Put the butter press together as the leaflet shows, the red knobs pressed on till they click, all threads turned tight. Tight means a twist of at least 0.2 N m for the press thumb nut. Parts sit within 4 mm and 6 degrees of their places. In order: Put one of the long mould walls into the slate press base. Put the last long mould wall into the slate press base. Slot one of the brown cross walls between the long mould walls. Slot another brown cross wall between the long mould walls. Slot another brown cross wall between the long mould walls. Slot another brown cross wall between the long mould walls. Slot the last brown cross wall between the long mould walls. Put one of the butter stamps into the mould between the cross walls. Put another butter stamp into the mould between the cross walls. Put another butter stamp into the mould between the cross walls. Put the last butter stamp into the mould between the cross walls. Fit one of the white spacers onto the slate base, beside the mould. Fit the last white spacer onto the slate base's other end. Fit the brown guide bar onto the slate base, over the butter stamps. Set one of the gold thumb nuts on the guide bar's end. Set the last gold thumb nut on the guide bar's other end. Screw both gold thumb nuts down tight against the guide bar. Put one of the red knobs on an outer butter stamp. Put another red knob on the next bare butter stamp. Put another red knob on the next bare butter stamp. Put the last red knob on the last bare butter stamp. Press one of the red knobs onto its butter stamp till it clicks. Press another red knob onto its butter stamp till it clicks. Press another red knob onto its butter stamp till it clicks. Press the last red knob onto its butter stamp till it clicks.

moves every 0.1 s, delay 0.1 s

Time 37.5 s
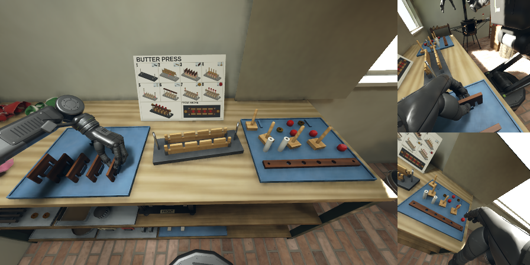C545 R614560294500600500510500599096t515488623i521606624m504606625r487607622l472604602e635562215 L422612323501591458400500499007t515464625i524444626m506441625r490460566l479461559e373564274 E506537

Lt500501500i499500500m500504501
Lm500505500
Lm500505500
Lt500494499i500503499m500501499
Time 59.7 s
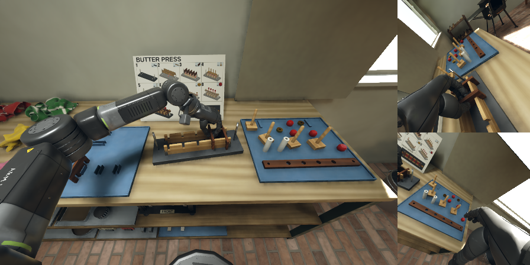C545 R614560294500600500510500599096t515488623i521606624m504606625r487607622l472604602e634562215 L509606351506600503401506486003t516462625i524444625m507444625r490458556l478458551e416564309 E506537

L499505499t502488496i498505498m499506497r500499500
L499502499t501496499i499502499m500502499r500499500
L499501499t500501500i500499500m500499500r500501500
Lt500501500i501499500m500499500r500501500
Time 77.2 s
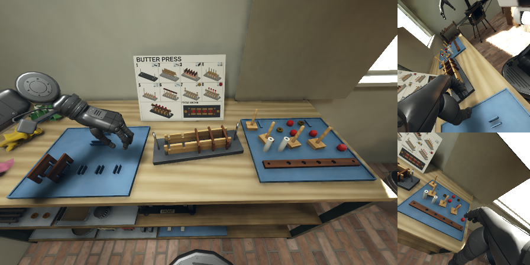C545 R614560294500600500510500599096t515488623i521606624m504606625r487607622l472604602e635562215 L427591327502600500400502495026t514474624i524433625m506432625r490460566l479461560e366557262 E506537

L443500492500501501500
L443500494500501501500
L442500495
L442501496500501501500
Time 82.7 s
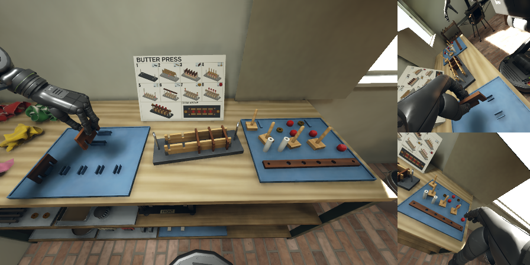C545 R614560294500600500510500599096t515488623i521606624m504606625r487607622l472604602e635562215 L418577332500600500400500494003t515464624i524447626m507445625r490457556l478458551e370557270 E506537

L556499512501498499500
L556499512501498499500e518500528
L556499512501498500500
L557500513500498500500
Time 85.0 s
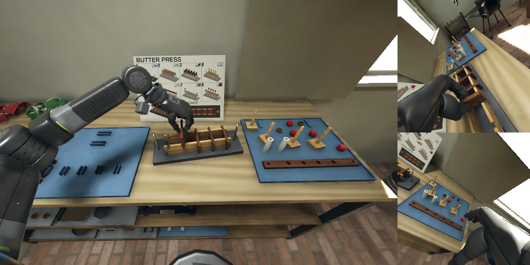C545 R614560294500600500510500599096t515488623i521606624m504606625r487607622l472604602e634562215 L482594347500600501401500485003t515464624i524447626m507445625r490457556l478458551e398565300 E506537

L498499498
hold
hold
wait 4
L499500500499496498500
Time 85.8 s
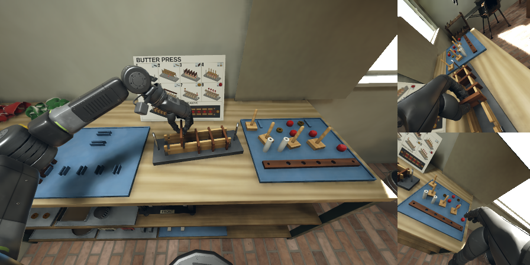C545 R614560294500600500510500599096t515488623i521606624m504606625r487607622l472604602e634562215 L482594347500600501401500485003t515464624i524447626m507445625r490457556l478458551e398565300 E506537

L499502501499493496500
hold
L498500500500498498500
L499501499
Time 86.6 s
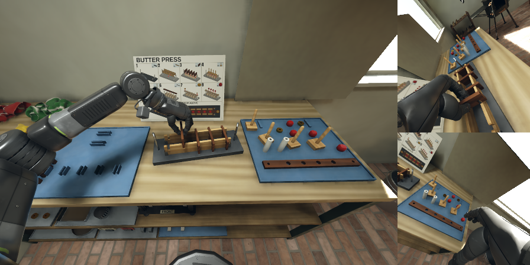C545 R614560294500600500510500599096t515488623i521606624m504606625r487607622l472604602e634562215 L482598347504600500402503479003t515464624i524447626m507445625r490457556l478458551e396567299 E506537

L499503499
hold
hold
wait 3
L499503499
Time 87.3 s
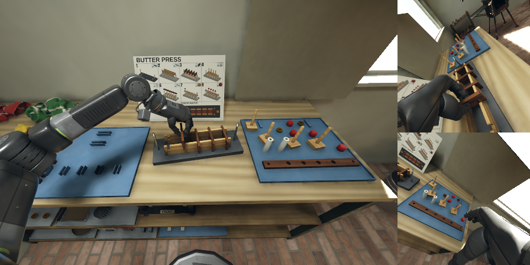C545 R614560294500600500510500599096t515488623i521606624m504606625r487607622l472604602e634562215 L482599347504600500402503479003t515464624i524447626m507445625r490457556l478458551e396568298 E506537

L498508499500501500500
L498510499
L499507499
L499506499
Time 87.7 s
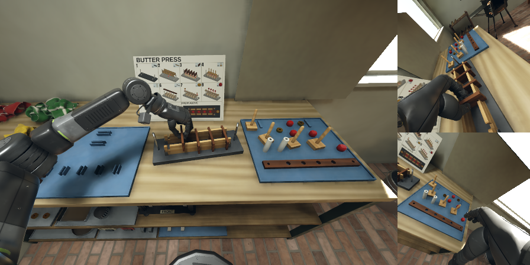C545 R614560294500600500510500599096t515488623i521606624m504606625r487607622l472604602e634562215 L482602347503600499402503480003t515464624i524447626m507445625r490457556l478458551e396569298 E506537

L499505499
L499504499
L499503499
hold
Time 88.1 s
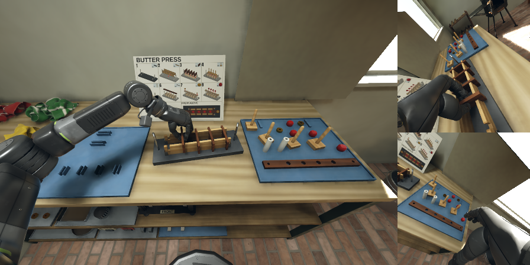C545 R614560294500600500510500599096t515488623i521606624m504606625r487607622l472604602e634562215 L482604347504600500402503480003t515464624i524447626m507445625r490457556l478458551e396570298 E506537

hold
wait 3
L499504500e499498500
L499509500
L499509499
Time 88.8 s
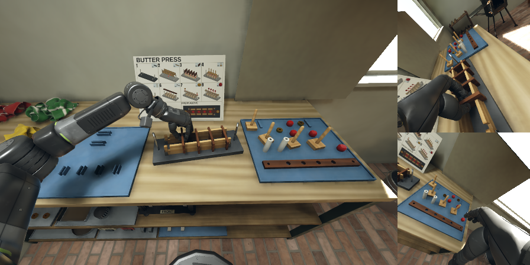C545 R614560294500600500510500599096t515488623i521606624m504606625r487607622l472604602e634562215 L482605347504600500402503480003t515464624i524447626m507445625r490457556l478458551e396570298 E506537

L499505499t502489497i498507498m499505498
L499502499t501496499i499502499m500502499
L499501499t500501500i500499500m500499500
Lt500501500i500499500m500499500
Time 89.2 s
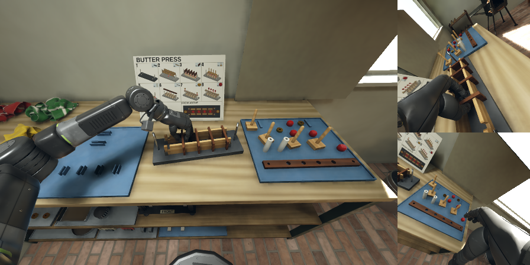C545 R614560294500600500510500599096t515488623i521606624m504606625r487607622l472604602e634562215 L482608347504600499402503480004t515465625i524446626m507445626r490457556l478458551e396571297 E506537

Lt500502500i500498500m500498500
Lt500502500i500498500m500498500
Lt500505500i500493500m500494500r500501501l500501501
Lt500509500i500486500m500490500r500501502l500500503
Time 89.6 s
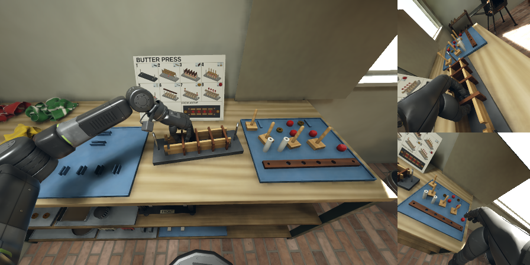C545 R614560294500600500510500599096t515488623i521606624m504606625r487607622l472604602e634562215 L482608347503600499402503480009t515467625i524444626m507442626r490457556l478458551e396571297 E506537

Lt500506500i500489499r500502506l500501504
Li499494499r500501504l501502506
Lr500503504
L499496499r500502503l500501502
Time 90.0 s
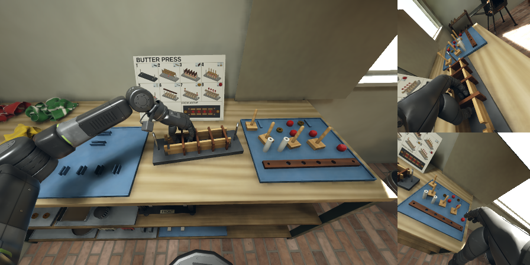C545 R614560294500600500510500599096t515488623i521606624m504606625r487607622l472604602e634562215 L482608347503600499402503480027t515474625i523432625m507433626r490460561l478460557e396571297 E506537

L499484499r500501503l500500502
L496472498
L485464492
L472466484r500499501
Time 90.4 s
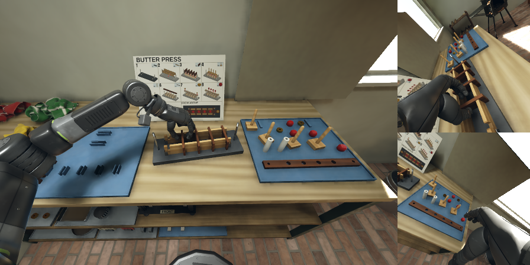C545 R614560294500600500510500599096t515488623i521606624m504606625r487607622l472604602e634562215 L481601347504600500402503480027t515474625i523432625m507433626r490461564l478460559e396569298 E506537

L460475477503501500500r500499501l501501501
L454485473505503501500r500499501
L451493472506503502500r500500501
L452496472506503502500
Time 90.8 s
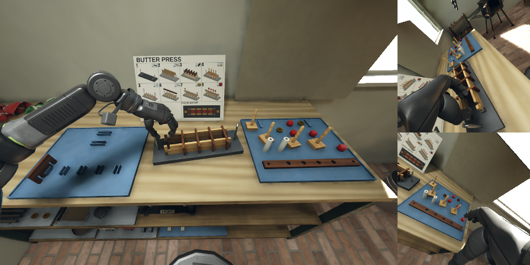C545 R614560294500600500510500599096t515488623i521606624m504606625r487607622l472604602e635562215 L462592336502600506402503483027t515474625i523432625m507433626r490460566l479461560e380564284 E506537

L451498472506503501500e465489451
L450499473505502501500e468486448
L450500476505502501500e473486447
L448500478505502501500e478483446
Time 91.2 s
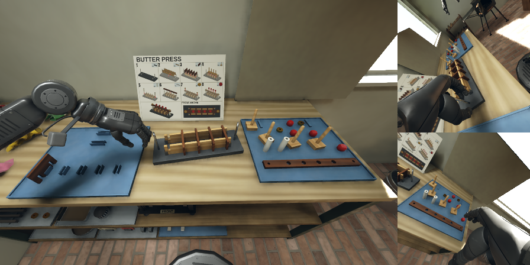C545 R614559294500600500510500599096t515488623i521606624m504606625r487607622l472604602e635562215 L442591326501599515401503486027t515474625i523432625m507433626r490460566l479461560e366559263 E506537

L448499481505503501500
L447500483505502501500
L447501487505502501500
L445500490505502501500
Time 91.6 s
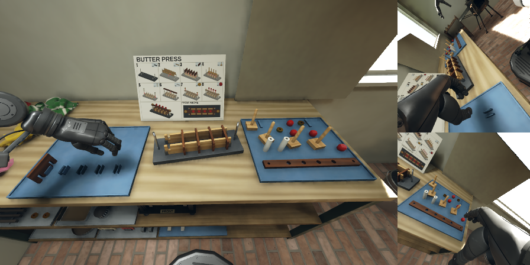C545 R614559294500600500510500599096t515488623i521606624m504606625r487607622l472604602e635562215 L423591320501598522401503489027t515474625i523432625m507433626r490460566l479461560e362553246 E506537

L445500493505503502500
L445500496505502502500
L445500499505502501500
L445500501505502501500
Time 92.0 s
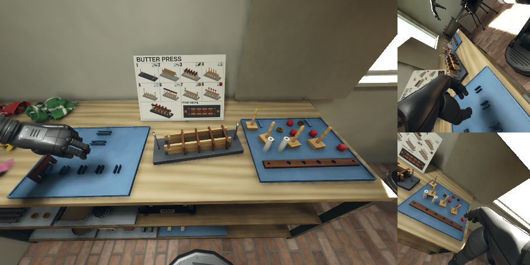C545 R614559294500600500510500599096t515488623i521606624m504606625r487607622l472604602e635562215 L398591318500595530400503493027t515474625i523432625m507433626r490460566l479461560e361547230 E506537

L445500503505502502500
L445501505505502502500
L445502505506503502500
L446504505506503502500
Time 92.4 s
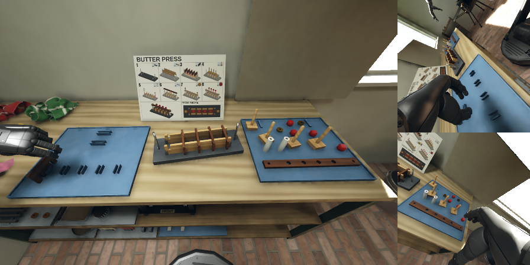C545 R614559294500600500510500599096t515488623i521606624m504606625r487607622l472604602e635562215 L378591319500593536400502496027t515474625i523432625m507433626r490460566l479461560e361546229 E506537

L446508505505502502500
L452513505503501501500
L470523503
L488529502500500501500
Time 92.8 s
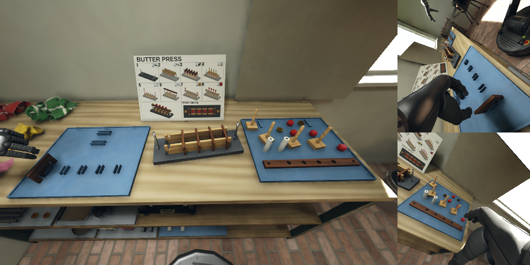C545 R614559294500600500510500599096t515488623i521606624m504606625r487607622l472604602e635562215 L357597321500591542400501498027t515474625i523432625m507433626r490460566l479461560e361549234 E506537

L499522501
L501509500
hold
hold
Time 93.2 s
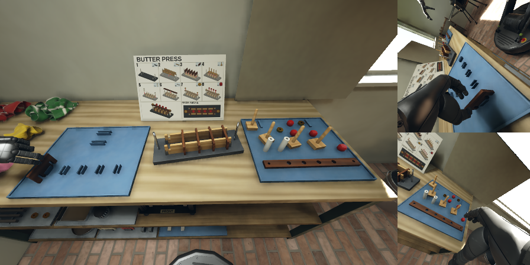C545 R614559294500600500510500599096t515488623i521606624m504606625r487607622l472604602e635562215 L356603321499591542400500498027t515474625i523432625m507433626r490460566l479461560e361549235 E506537

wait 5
L501499501
L502500502
hold
hold
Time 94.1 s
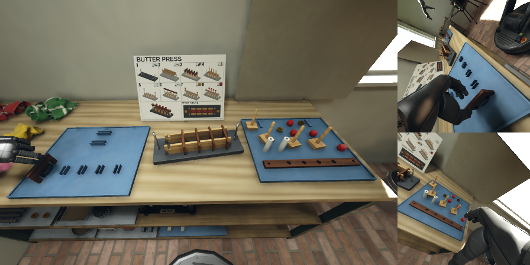C545 R614559294500600500510500599096t515488623i521606624m504606625r487607622l472604602e635562215 L357603322499591542400500498027t515474625i523432625m507433626r490460566l479461560e361549235 E506537

L501499500
hold
L501501500
L501511499
L501521498500501500500t500496500i500503500m500504500
L501522499t500494500i500505500m500506500
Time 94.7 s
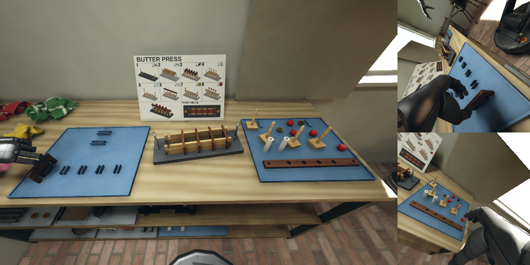C545 R614559294500600500510500599096t515488623i521606624m504606625r487607622l472604602e635562215 L357606322499591542400500498027t515474625i523432625m507433626r490460566l479461560e361550235 E506537

L500515500t500494500i500505500m500506500
L500507500t500495500i500505500m500506500
Lt500495500i500505500m500506500
L501500500t500495500i500505500m500506500
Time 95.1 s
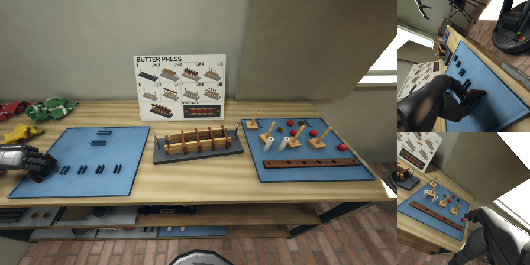C545 R614559294500600500510500599096t515488623i521606624m504606625r487607622l472604602e635562215 L357612321500591542400500499013t515467625i523438626m507441626r490460566l479461560e361550236 E506537

Lt500495500i500506500m500506500
Lt500499500i500506500
Li500506500m500501499
Lt500495498i500502499m499504498
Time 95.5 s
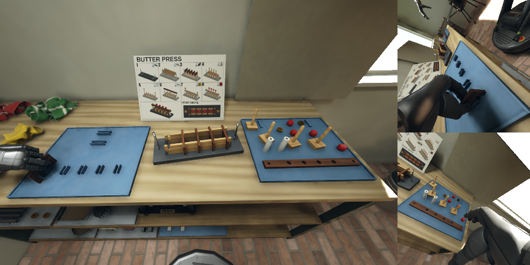C545 R614559294500600500510500599096t515488623i521606624m504606625r487607622l472604602e635562215 L357612321500591542400500499006t515466625i524445626m507445627r490460566l479461560e361550236 E506537

Lt501488496i499503498m499505497r500499499l500500498
Lt501483495i499505498m499508497r500500497
Lt501482494i499507497m499508496l501500497
Lr500500497
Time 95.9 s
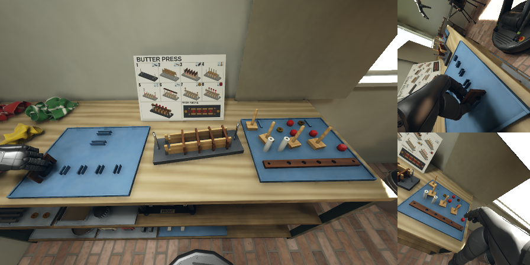C545 R614559294500600500510500599096t515488623i521606624m504606625r487607622l472604602e635562215 L357612321500591542400500499003t515463625i524445626m506446626r490460564l479461558e361550236 E506537

L501493500t501484495i498508497m500509496r500500497l501499497
L501482500m500509496r500500497
L502467501
L505454501r500500497l500500498
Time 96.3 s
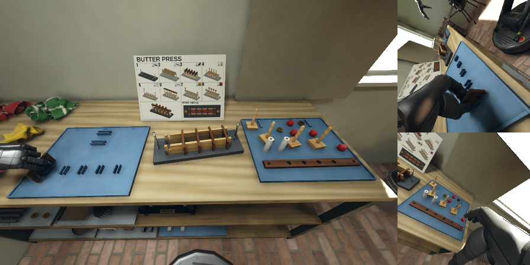C545 R614559294500600500510500599096t515488623i521606624m504606625r487607622l472604602e635562215 L357608321500591542400500499003t515463625i524445626m507446626r490460561l479460555e361549235 E506537

L512449503
L521451505
L532459507r500499498l500499498
L540466509
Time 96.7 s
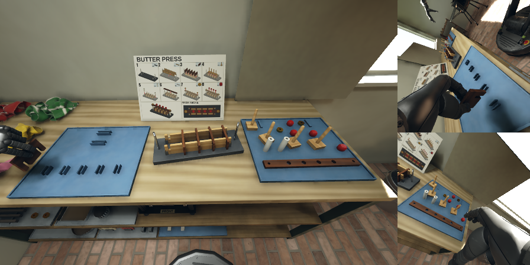C545 R614559294500600500510500599096t515488623i521606624m504606625r487607622l472604602e635562215 L363588323500591542400500499003t515463625i524445626m507446626r491460558l479460553e361548233 E506537

L546474510501499500500
L551481511501497499500r499499499l500499499
L552488511500497499500
L553493512500497499500
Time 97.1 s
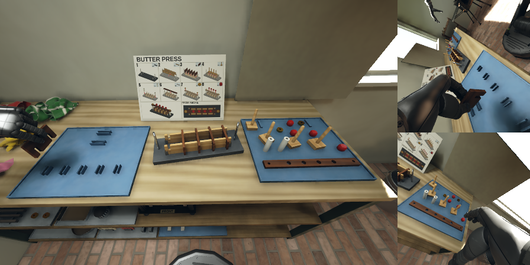C545 R614559294500600500510500599096t515488623i521606624m504606625r487607622l472604602e635562215 L379579326499590543400500497003t515463625i524445626m507446626r490459557l479459551e361548234 E506537

L553496512t502484494r500498499
L554498512501498500500
L553499511
L554499511500498500500
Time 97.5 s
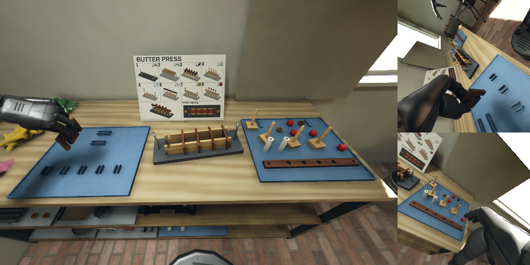C545 R614559294500600500510500599096t515488623i521606624m504606625r487607622l472604602e635562215 L401577331497590542400500494003t515463625i524445626m507446626r490457556l478458551e361550240 E506537

L554500511500498499500
L553499512e507510534
L553499511500498500500e510507537
L554499511500498500500
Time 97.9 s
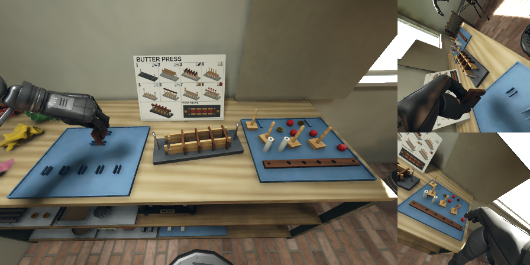C545 R614559294500600500510500599096t515488623i521606624m504606625r487607622l472604602e635562215 L426577336496591542400500491003t515463625i524445626m507446626r490457556l478458551e364555257 E506537

L554501511501498500500
L553502511501498499500
L552502511501497499500
L553505511
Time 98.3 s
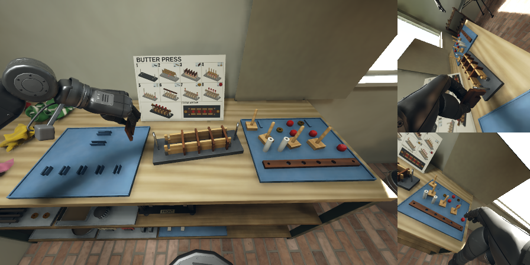C545 R614560294500600500510500599096t515488623i521606624m504606625r487607622l472604602e635562215 L448578340495590542401500488003t515463625i524445626m507446626r490457556l478458551e372559274 E506537

L549511510500498500500
L542520509e523507529
L529529505
L513533502
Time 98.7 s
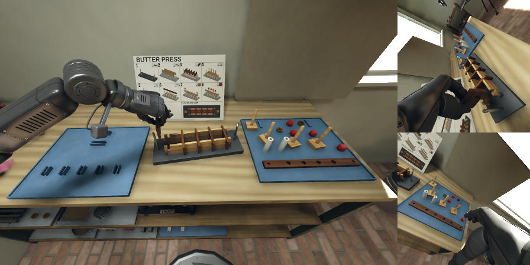C545 R614560294500600500510500599096t515488623i521606624m504606625r487607622l472604602e634562215 L465583344493591542401500485003t515463625i524445626m507446626r490457556l478458551e380561285 E506537

L501529499
L498516499
L498505499
hold
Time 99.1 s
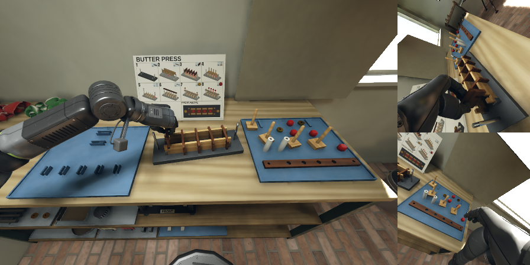C545 R614559294500600500510500599096t515488623i521606624m504606625r487607622l472604602e635562215 L469594345494590542401500485003t515463625i524445626m507446626r490457556l478458551e382565286 E506537

hold
hold
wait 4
L498499499
hold
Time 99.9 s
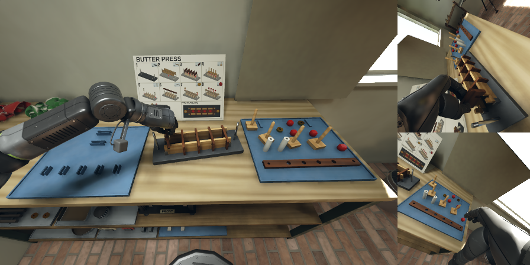C545 R614560294500600500510500599096t515488623i521606624m504606625r487607622l472604602e635562215 L468594345494590542401500485003t515463625i524445626m507446626r490457556l478458551e381565286 E506537

hold
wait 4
L498501499501504500500
L498503499501507499500
L498502499501506499500
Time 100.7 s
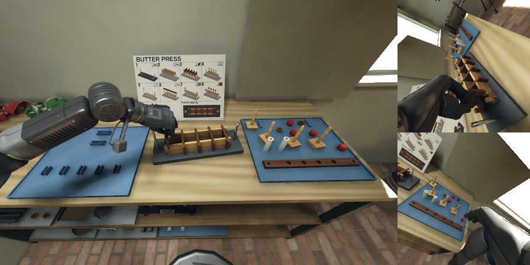C545 R614560294500600500510500599096t515488623i521606624m504606625r487607622l472604602e634562215 L468594344495590543401500488003t515463625i524445626m507446626r490457556l478458551e381566285 E506537

L499501499t501485495i498509496m499508496
L499502499
L500504499
L500506499
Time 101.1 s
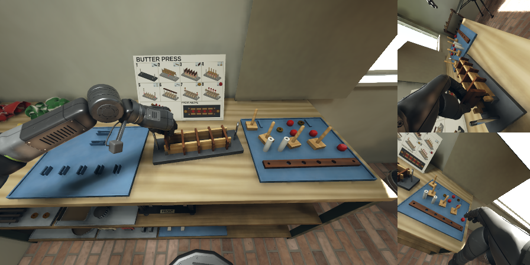C545 R614559294500600500510500599096t515488623i521606624m504606625r487607622l472604602e635562215 L468596344497590544400501492003t515463625i524445625m506446626r490457556l478458551e380566284 E506537

L500506499
L499505500
L499503500
hold
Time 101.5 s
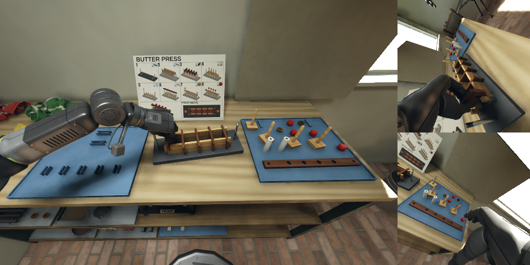C545 R614559294500600500510500599096t515488623i521606624m504606625r487607622l472604602e635562215 L468598344497590544400501492003t515463625i524445625m506446626r490457556l478458551e380567284 E506537

hold
L499499499
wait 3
L500504499501498500500
L500509499501497501500
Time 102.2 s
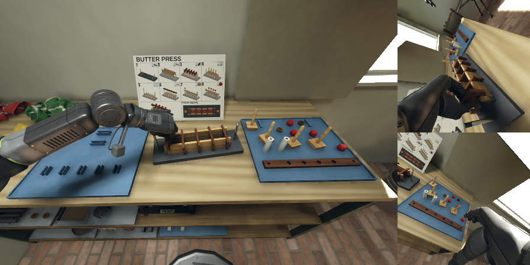C545 R614559294500600500510500599096t515488623i521606624m504606625r487607622l472604602e635562215 L468599344497590544400501492003t515463625i524445625m506446626r490457556l478458551e380568284 E506537

L500510499501498501500
L500507500
L499507500
L499506500
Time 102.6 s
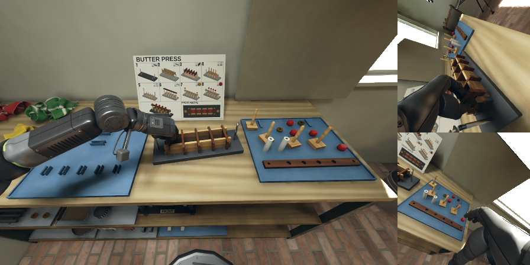C545 R614559294500600500510500599096t515488623i521606624m504606625r487607622l472604602e635562215 L468602344495589545401500489003t515463625i524445625m506446626r490457556l478458551e380569283 E506537

L499505500
hold
L499501499
hold
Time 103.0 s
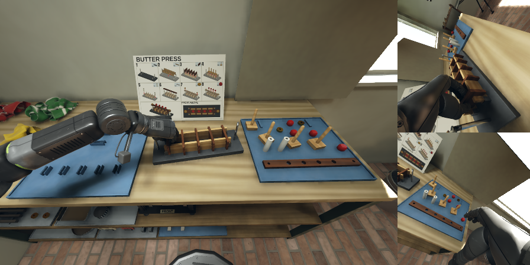C545 R614559294500600500510500599096t515488623i521606624m504606625r487607622l472604602e635562215 L468604345495589545401500489003t515463625i524445625m506446626r490457556l478458551e380570283 E506537

hold
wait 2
L500505500
L500510499
L499510499
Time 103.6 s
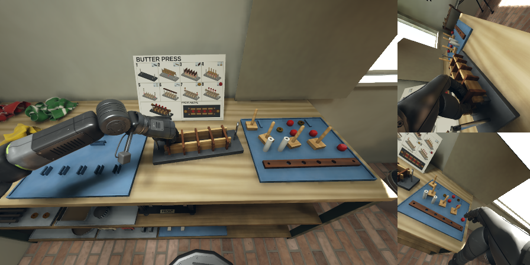C545 R614559294500600500510500599096t515488623i521606624m504606625r487607622l472604602e635562215 L468606345495589545401500489003t515463625i524445625m506446626r490457556l478458551e380571283 E506537

L499505500t500488496i499506497m500506497
L499503499t500496499i500502499m500502499
L499503499t500501500i500499500m500499500
Lt500501500i500498500
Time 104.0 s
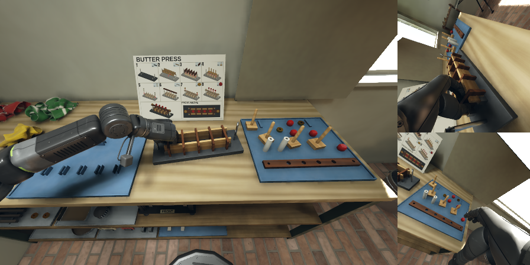C545 R614559294500600500510500599096t515488623i521606624m504606625r487607622l472604602e635562215 L468608345496589545401500489004t515464625i524445625m507445626r490457556l478458551e380571283 E506537

Lt500502500i500498500m500498500
Lt500502500i500497500m500498500
Lt500505499i500494500m500493499r500501501l500501501
Lt500509499i500487500m500489499r500501502l501503503
